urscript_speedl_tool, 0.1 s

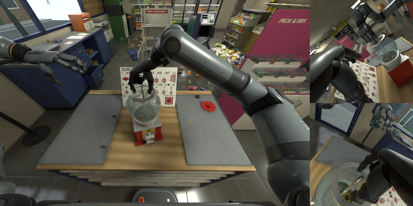R -59 279 354, -5 99 -11, -98 -3 22, 33, tips 17 10 124, 26 75 125, 6 44 75, -13 40 67. L -361 242 389, 40 91 8, -90 40 -19, 96, tips 17 18 119, 30 -111 122, 6 -112 122, -18 -112 118. Base. Head 0 46. Camera 625, 0 72 70, 100 0 0

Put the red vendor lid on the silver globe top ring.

speedl(in_tool([0.000, 0.000, 0.000, 0.00, 0.00, 0.00]), a=5) # right
rq_move(199) # right
set_thumb([0.001, 0.018, -0.002]) # right
set_index([-0.009, -0.122, -0.020]) # right
set_middle([0.000, 0.000, 0.000]) # right
set_ring([0.000, 0.000, 0.000]) # right
speedl(in_tool([0.000, 0.000, 0.000, 0.00, 0.00, 0.00]), a=5) # left
rq_move(0) # left
set_thumb([0.000, 0.000, 0.000]) # left
set_index([0.000, 0.000, 0.000]) # left
set_middle([0.000, 0.000, 0.000]) # left
set_ring([0.000, 0.000, 0.000]) # left
set_base([0.000, 0.000, 0.00])
set_head([0.00, 0.00])
